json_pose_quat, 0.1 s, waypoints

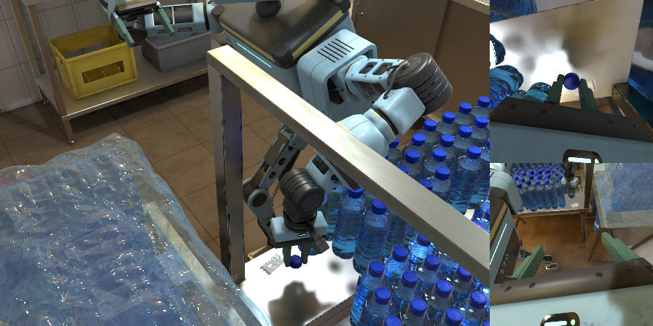R 438 -70 366, -6 81 -58, 99 13 9, 110. L 409 519 58, 1 0 -100, 92 -38 1, 29. Camera 887 1053 949, -41 -64 -65, -83 55 -1
{"right": {"position": [0.438, -0.070, 0.366], "rotation": [0.315, -0.570, -0.684, -0.329], "gripper": 0.110}, "left": {"position": [0.409, 0.519, 0.058], "rotation": [0.002, 0.831, 0.557, 0.005], "gripper": 0.029}}

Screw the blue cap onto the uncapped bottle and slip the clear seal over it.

{"right": {"position": [0.438, -0.071, 0.366]}, "left": {"position": [0.403, 0.516, 0.220], "rotation": [0.005, 0.722, 0.692, 0.001], "gripper": 0.025}}
